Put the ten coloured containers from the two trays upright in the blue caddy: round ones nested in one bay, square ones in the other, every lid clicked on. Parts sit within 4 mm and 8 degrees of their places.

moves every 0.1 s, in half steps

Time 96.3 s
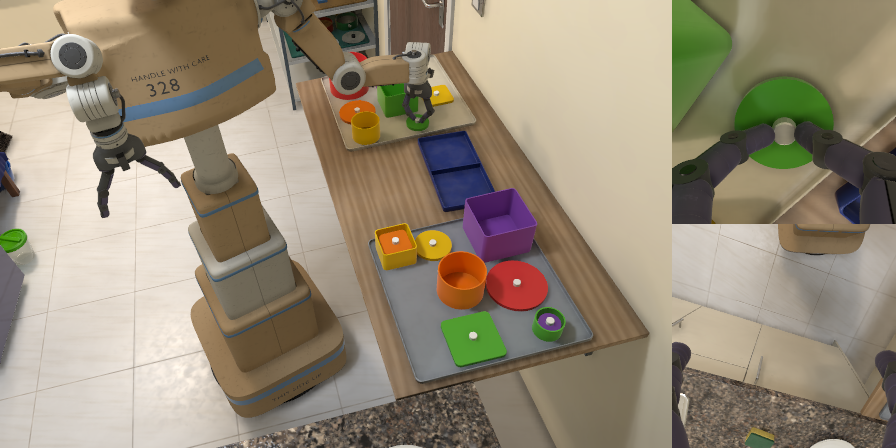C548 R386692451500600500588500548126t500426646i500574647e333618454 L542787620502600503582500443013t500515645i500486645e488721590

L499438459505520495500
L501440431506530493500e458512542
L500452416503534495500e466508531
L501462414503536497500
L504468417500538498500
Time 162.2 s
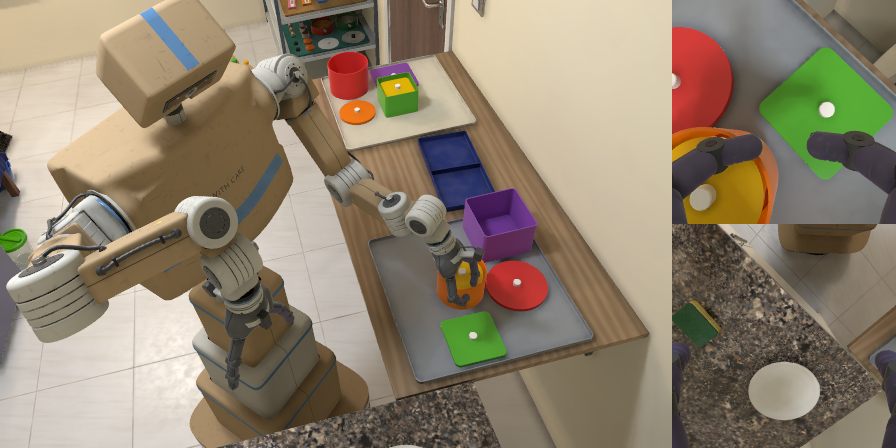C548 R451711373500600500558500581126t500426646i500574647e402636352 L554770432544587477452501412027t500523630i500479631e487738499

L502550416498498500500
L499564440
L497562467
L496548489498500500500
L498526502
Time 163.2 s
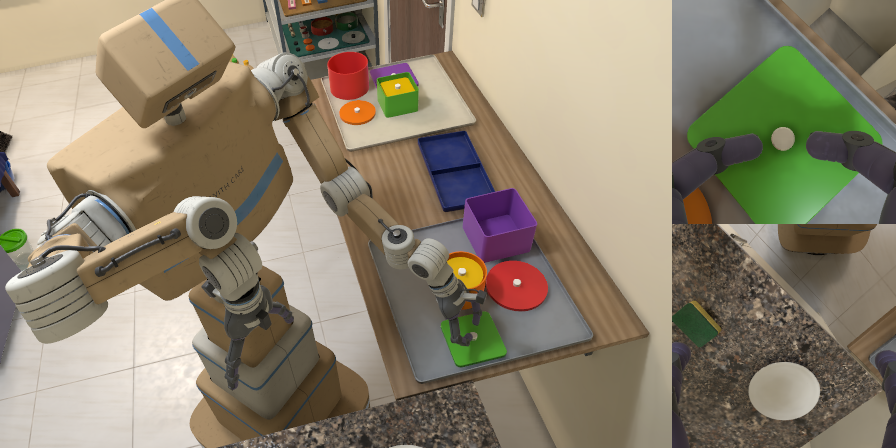C548 R451711373500600500558500581126t500426646i500574647e402636352 L554788421544587477452500412026t500522630i500479631e485733487

L499532504t500499500
L499528504
L497518503
R497498503 L497508503
hold
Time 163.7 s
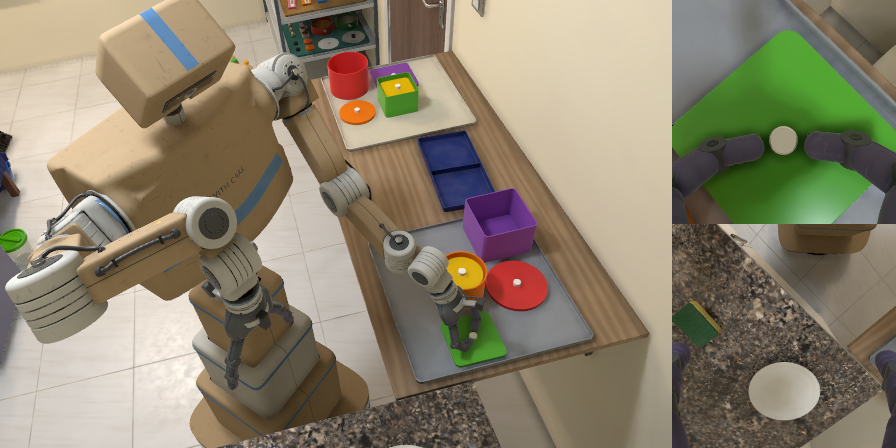C548 R451711373500600500558500581126t500426646i500574647e402636352 L555793421544587476452500412025t500521630i500480630e485732486

hold
Lt500496500i500505500
hold
Lt500496500
Lt500497500i500505500
hold
Lt500497501i500500501
Lt500502500
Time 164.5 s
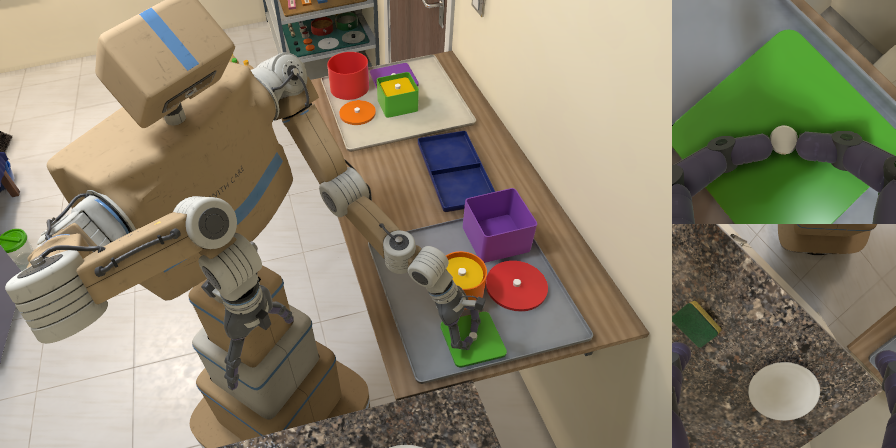C548 R451711373500600500558500581126t500426646i500574647e402636352 L555793421544587476452500412014t500516630i500485630e485732486

Lt500498498i500507497
Lt500494496i500513493
Lt500490494i500517490
Lt500491495
Lt500490495i500517491
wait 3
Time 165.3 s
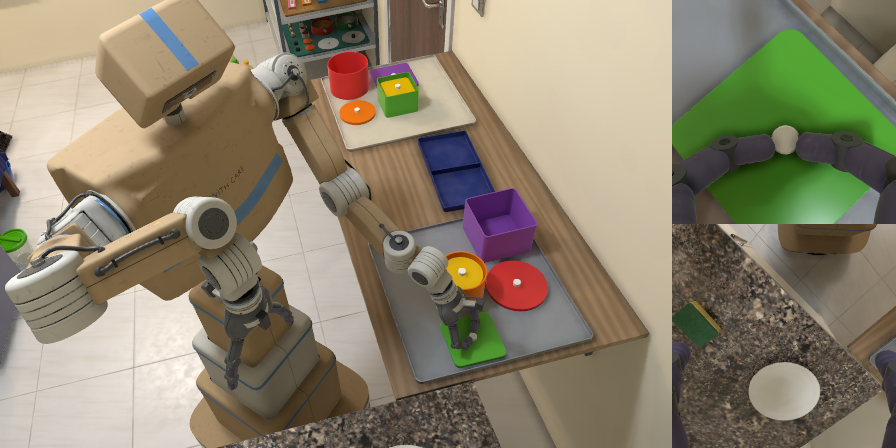C548 R451711373500600500558500581126t500426646i500574647e402636352 L555793421544587476452500412012t500516629i500487630e485732486

L499470504
L499438506
L498408510t500490495i500515491
L496394520500498500500t500489494i500516490
L495392534500496500500
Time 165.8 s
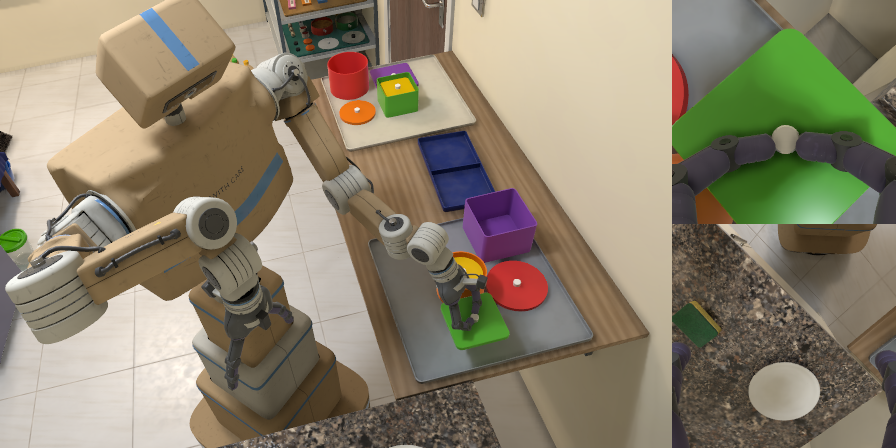C548 R451711373500600500558500581126t500426646i500574647e402636352 L554773424544587476453500412012t500516629i500487630e486733489

L495398550500494500500
L494420574500492500500
L491442594502488502500
L492470607502486502500
L493490613502484500500e502520582
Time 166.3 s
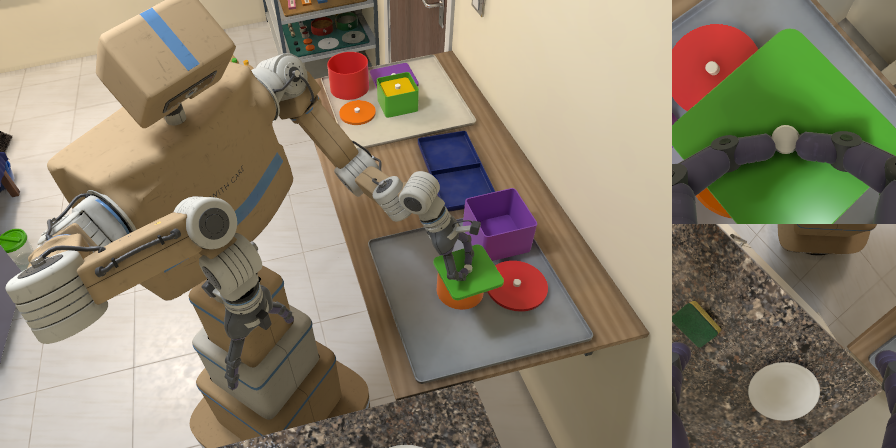C548 R451711373500600500558500581126t500426646i500574647e402636352 L552758446546587480461499408012t500516629i500487630e493736505

L493500613500480500500
L494504618500478500500
L495504614502478500500
L495502614502478500500
L497502614502476500500
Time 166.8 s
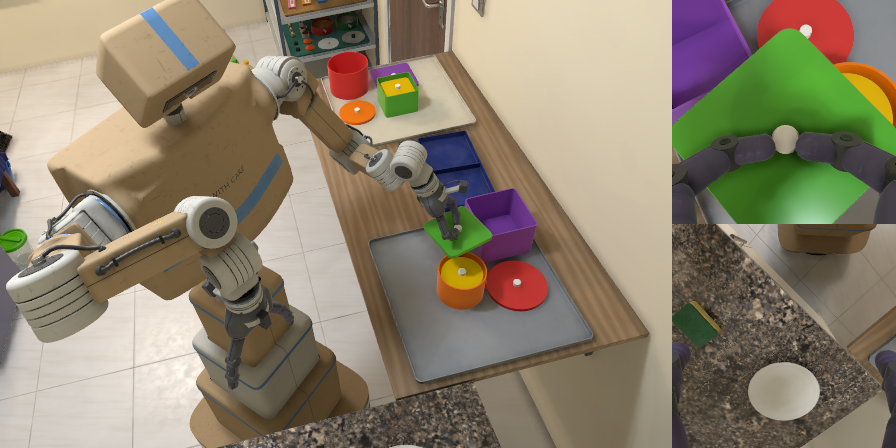C548 R451711373500600500558500581126t500426646i500574647e402636352 L551759477549586489480499402012t500516629i500487630e490740529

L497504614502474500500
L497504616502472500500
L497502614502470500500
L497502614502470500500
L497502612502470500500
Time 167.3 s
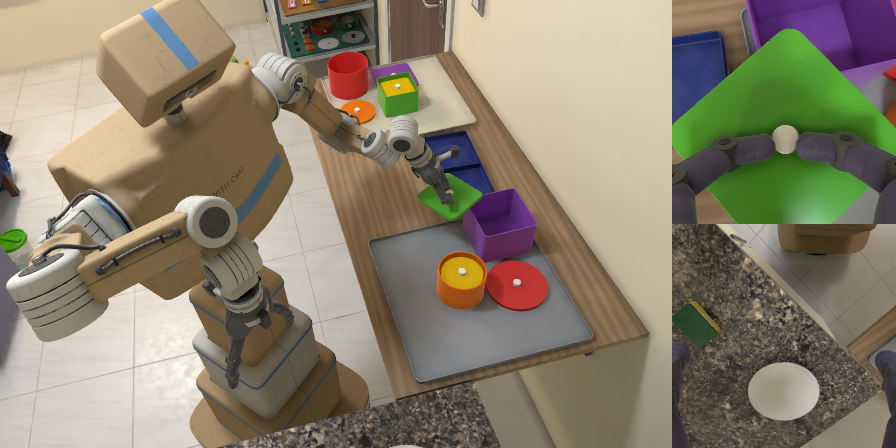C548 R451711373500600500558500581126t500426646i500574647e402636352 L550760508550587502505499400012t500516629i500487630e482738547

L497502614502468500500
L497502614500468500500
L497502614502468498500
L495504612502468498500
L493502615502468500500
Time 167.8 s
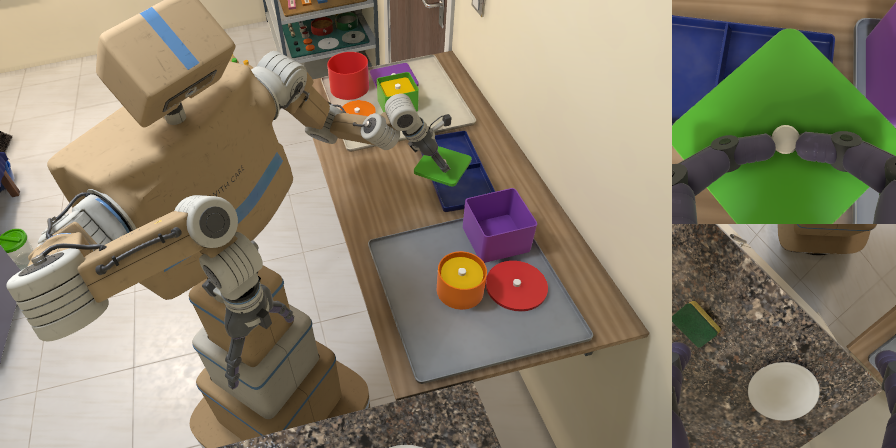C548 R451711373500600500558500581126t500426646i500574647e402636352 L550762538547587515533499406012t500516629i500487630e473737556

L493502615502468500500
L493502615502470500500
L491504613502472500500
L489504612502472500500
L487502614504472499500
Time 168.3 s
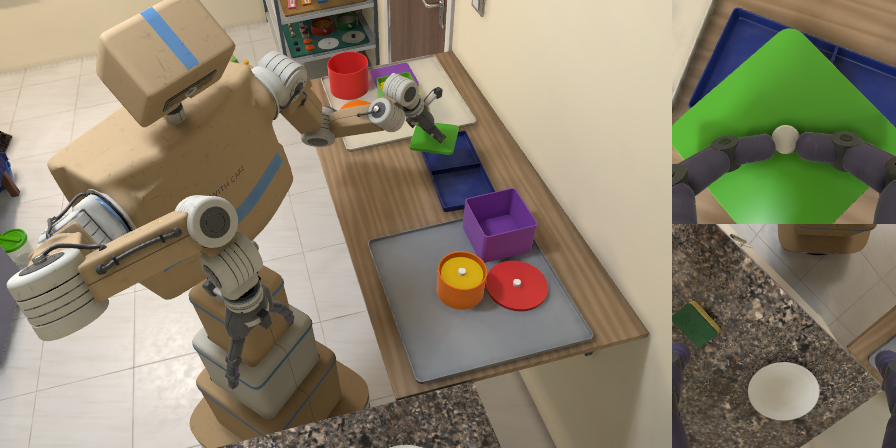C548 R451711373500600500558500581126t500426646i500574647e402636352 L548763566542587526554499416012t500516629i500487630e468739555

L484502615504472499500
L482502617502474500500
L481504615502476500500
L479502612502478500500
L475502611502478500500
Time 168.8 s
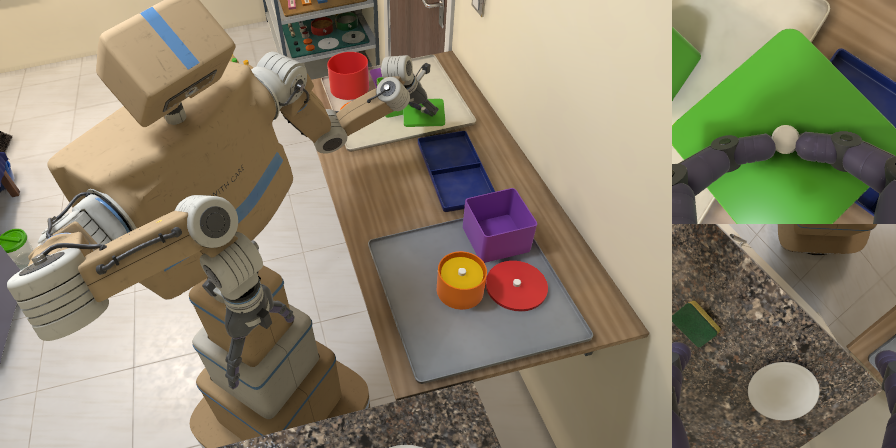C548 R451711373500600500558500581126t500426646i500574647e402636352 L544764597535587535571499430012t500516629i500487630e473740551

L473504613502478500500
L471504610502480500500
L467504609502482500500
L464504607502482500500
L462506606502482500500
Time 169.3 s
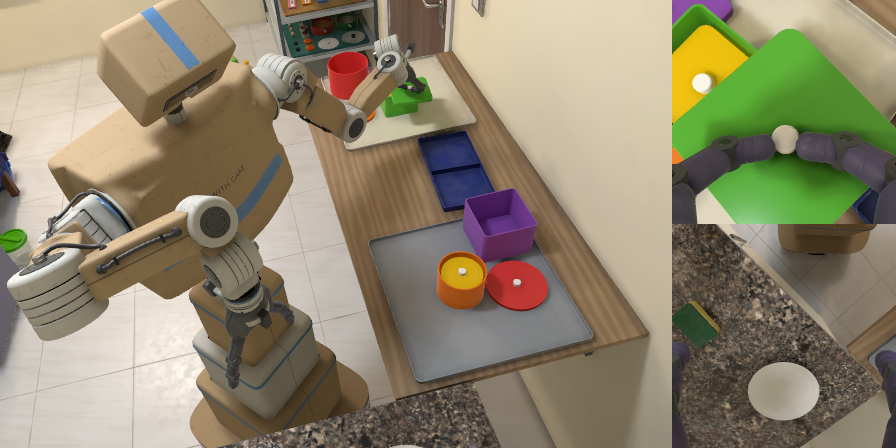C548 R451711373500600500558500581126t500426646i500574647e402636352 L535766630528587541584499445012t500516629i500487630e486734553

L461506602502484500500
L463506590502486500500
L471508567502490500500
L480512543502494500500
L488508518502496500500
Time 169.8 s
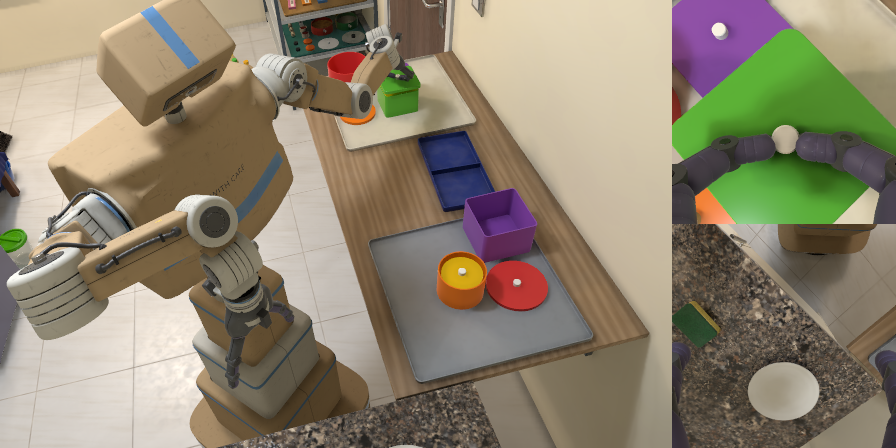C548 R451711373500600500558500581126t500426646i500574647e402637352 L528769648524587543588499453012t500516629i500487630e491724562

L495500505
Lt500491495i500514492
Lt500494497i500509496
Lt500495498i500507497
hold
L496496499t500495497i500507496
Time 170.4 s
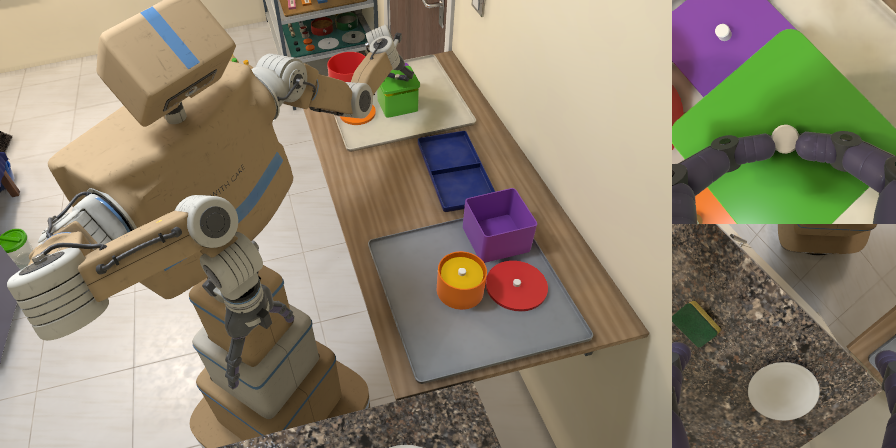C548 R451711373500600500558500581126t500426646i500574647e402637352 L528769649523587544589500453012t500516630i500487631e491724562

L495496497
hold
hold
hold
L496502499505500497500
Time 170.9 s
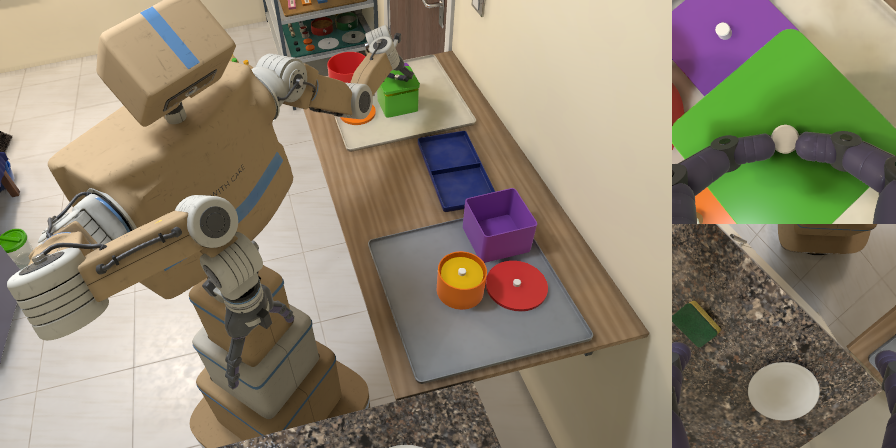C548 R451711373500600500558500581126t500426646i500574647e402637352 L528769648524586544588500453012t500515630i500487630e491724562

L495506497507500495500
L493508494507500495500
L495508497505500497500
L498506500502500498500
L501502504
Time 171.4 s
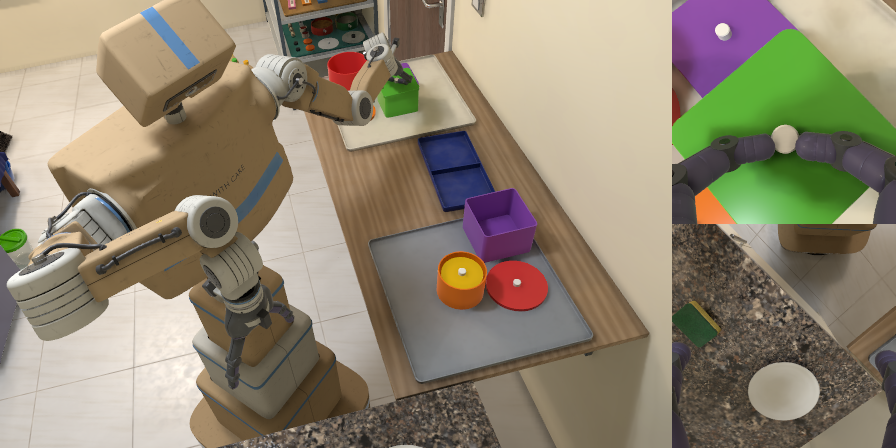C548 R451711373500600500558500581126t500426646i500574647e402637352 L527771648526584548589500453012t500515630i500487630e491727558

L501502504495500503500
L500506502490500506500
L498512500493500505500
L496518499
L496522499i500508496
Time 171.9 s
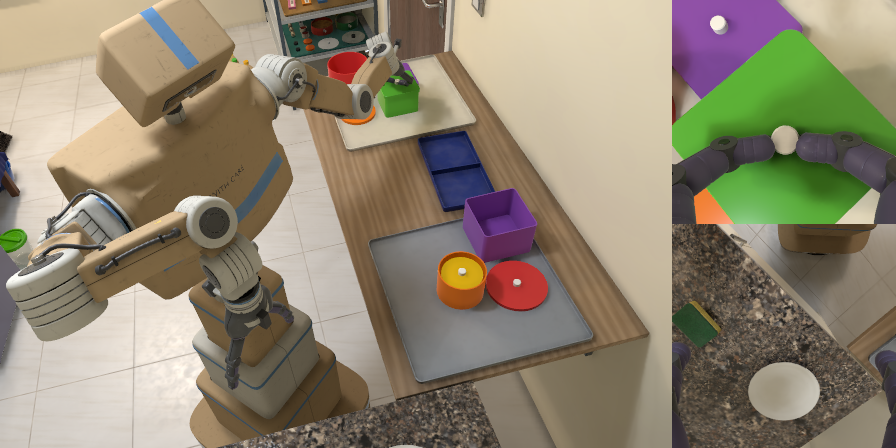C548 R451711373500600500558500581126t500426646i500574647e402636352 L528774649523586545589500453013t500516628i500487629e492725561

L497530497t500494498i500510496
L497530497t500493498i500512495
Lt500492497i500514494
Lt500490497i500515493
Lt500489496i500517492
L497524497
L497510497
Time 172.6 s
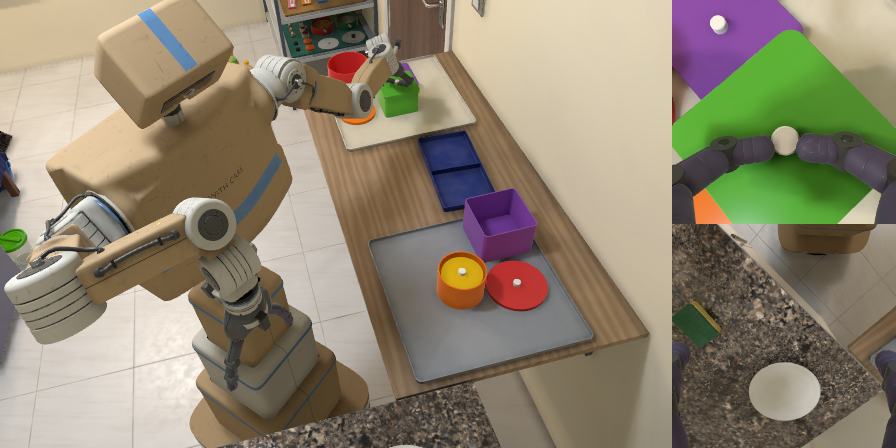C548 R451711373500600500558500581126t500426646i500574647e402636352 L528774649524586545589500453013t500516628i500487629e492724561

L497492497
L499468494
L505442487500504500500
L520428466500510500500
L533424442500516500500t500490494i500515490
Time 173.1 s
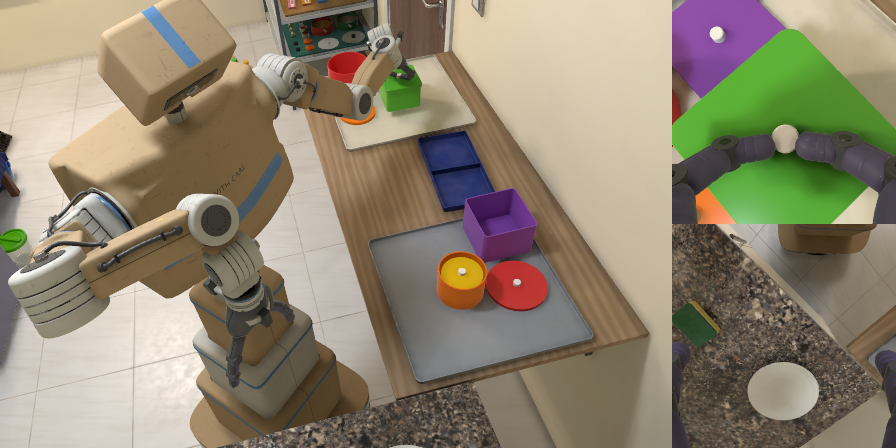C548 R451711374500600500558500581126t500426646i500574647e402637352 L530765645524587543587500451012t500515630i500487631e491725561

L543436426500522498500t500489493i500517489
L551450417500524498500
L552460413498526500500
L551466411498528500500
L547472408498528500500
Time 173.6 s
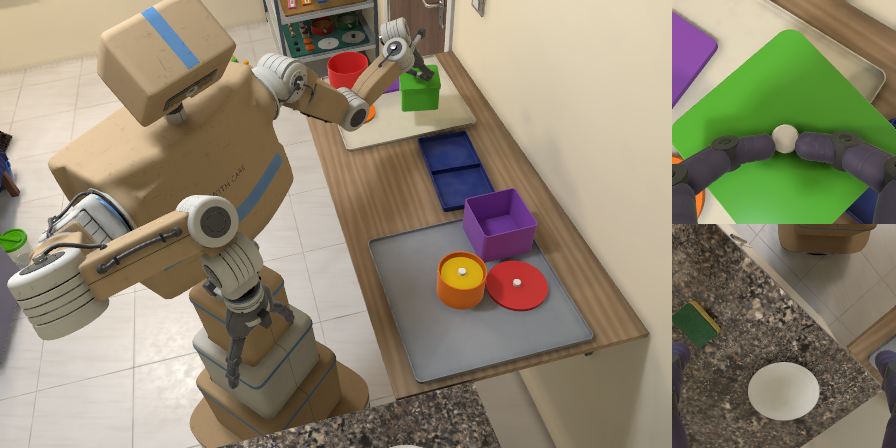C548 R451711373500600500558500581126t500426646i500574647e402636352 L545752623533586538574501433012t500515630i500487631e488729558

L545476408498528500500
L546476406498530500500
L544478403498530500500
L543482401498530498500
L541484399498532498500
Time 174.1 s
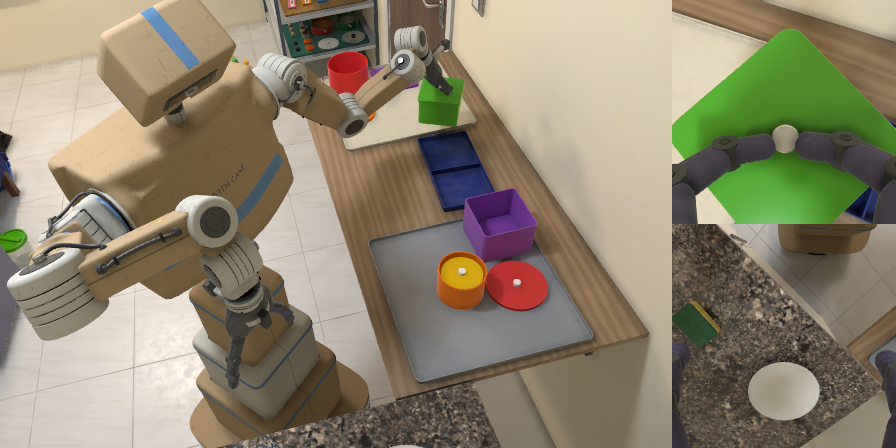C548 R451711373500600500558500581126t500426646i500574647e402636352 L558748597542587527554501416012t500515630i500487631e488732555

L537484400498532500500
L534486401498532500500
L533486399498532498500
L531486398498532498500
L529486398500532500500
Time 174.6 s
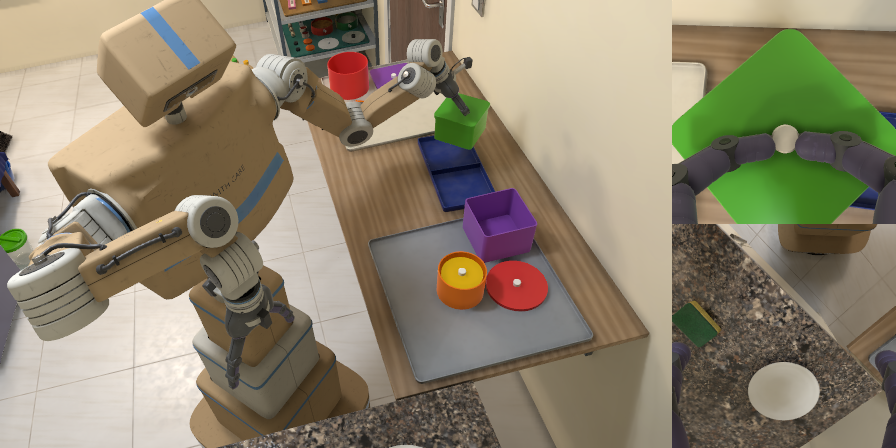C548 R451711373500600500558500581126t500426646i500574647e402636352 L567746573548587515530501405012t500515630i500487631e492733547

L527486397500532500500
L525486399498532500500
L524486395498534500500
L520488394498532498500
L517488395498532498500
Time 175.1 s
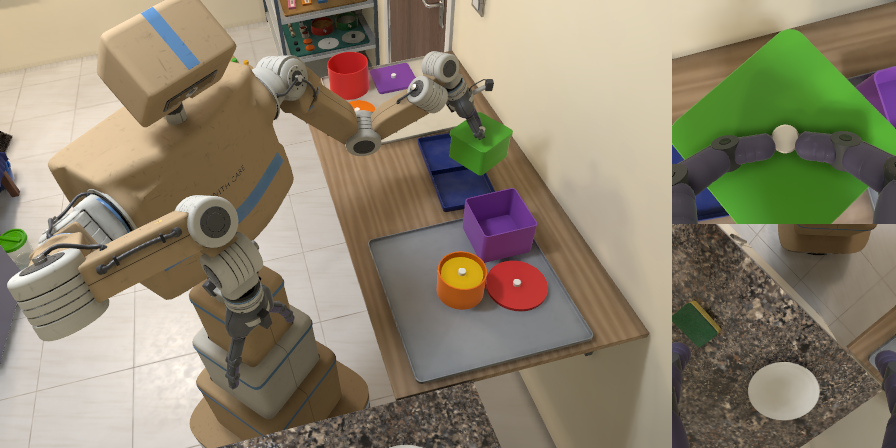C548 R451711373500600500558500581126t500426646i500574647e402636352 L576743541550587500498501400012t500515630i500487631e497733537

L515488395498532500500
L513488396498532500500
L511490396498530500500
L509492394498530500500
L506494399498530498500
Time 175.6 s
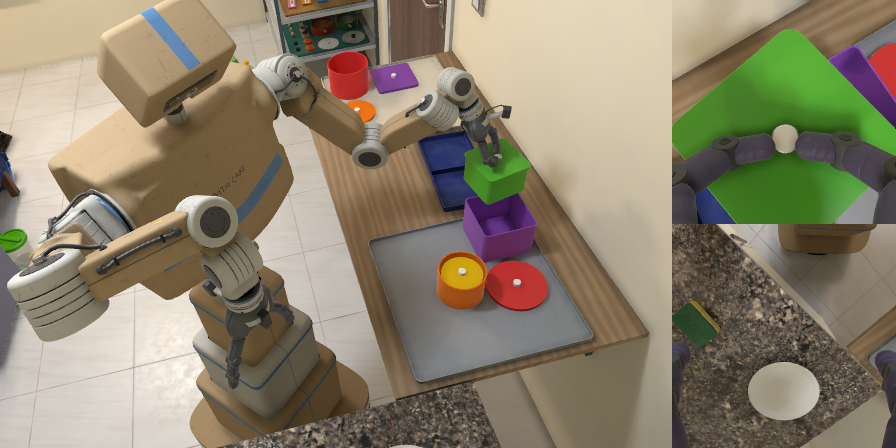C548 R451711373500600500558500581126t500426646i500574647e402636352 L580742515547587486472500404012t500515630i500487631e502731522

L504496411500526498500
L500504434500518500500
L497508458498512500500
L496506481
hold
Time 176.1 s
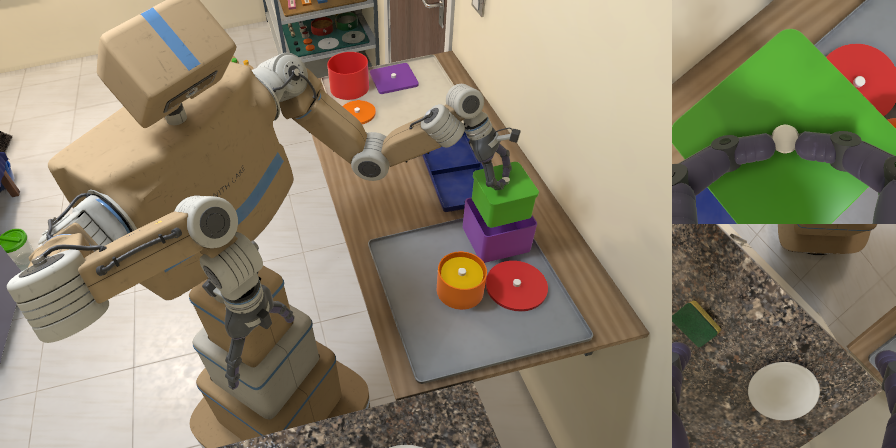C548 R451711373500600500558500581126t500426646i500574647e402636352 L581744496544587477455500411012t500515630i500487631e502731513

hold
hold
hold
L498494502500502500500
L498506502
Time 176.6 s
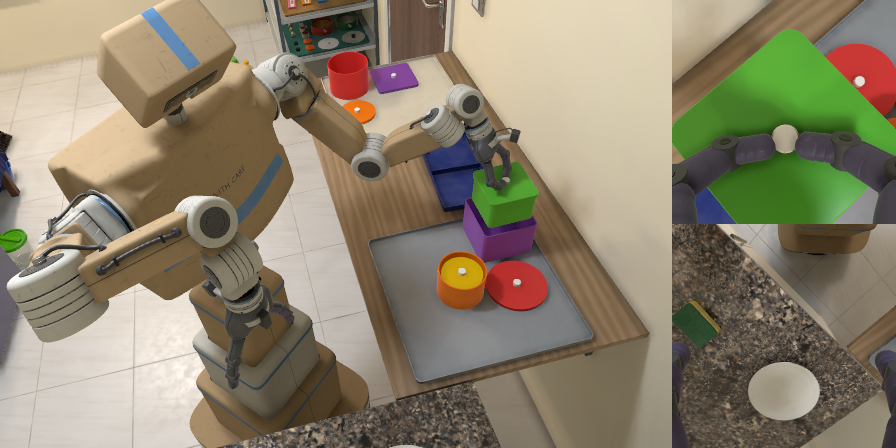C548 R451711373500600500558500581126t500426646i500574647e402636352 L581744496544587477454500411012t500515630i500487631e502731513

L500524502500502500500
L500540502500502500500
L498548502
L498552502
L498550502500500498500
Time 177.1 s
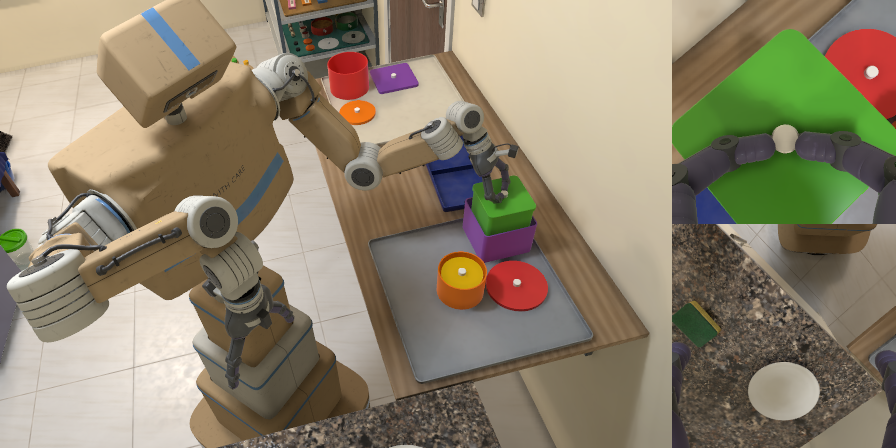C548 R451711373500600500558500581126t500426646i500574647e402636352 L582755497544587476453499412012t500515630i500487631e498734508

L496552499
L496552499
L496546501
L496540501
L496526499
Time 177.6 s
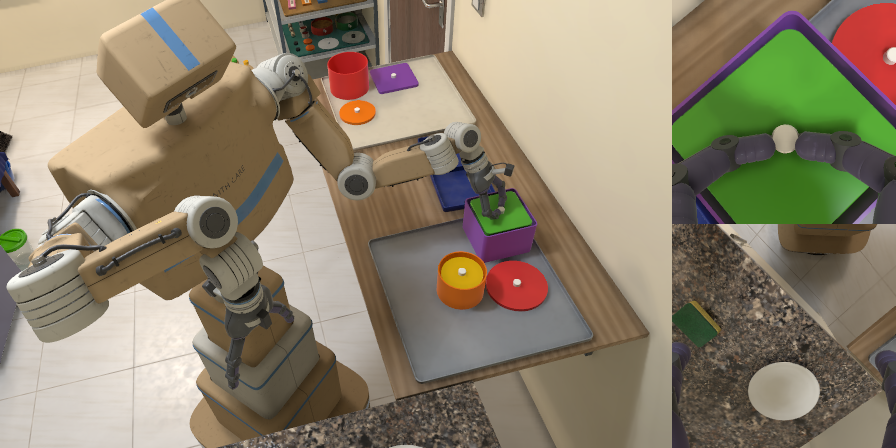C548 R451711373500600500558500581126t500426646i500574647e402636352 L582771496544587476453500412012t500515630i500487631e493735501

L496514499
L498506502
hold
Lt500494497i500509495
L498494502t500500501i500501500
L498492502t500502500i500498500
